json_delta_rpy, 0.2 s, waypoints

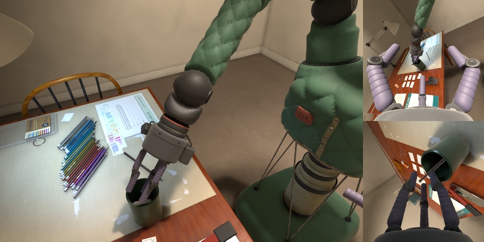R 766 37 128, 64 24 -73, -59 -46 -67, 31. L 489 249 319, 28 -96 -7, -96 -27 -10, 102. Camera 789 333 552, -30 -71 -64, -91 42 -3

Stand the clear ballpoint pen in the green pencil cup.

{"right": {"position": {"x": -17.7, "y": -6.1, "z": 32.6}, "rotation": {"roll": 0.0, "pitch": 0.1, "yaw": 0.0}, "grip": 0.40}, "left": {"position": {"x": -0.2, "y": -0.1, "z": 0.1}, "rotation": {"roll": 0.1, "pitch": -0.1, "yaw": 0.0}}}
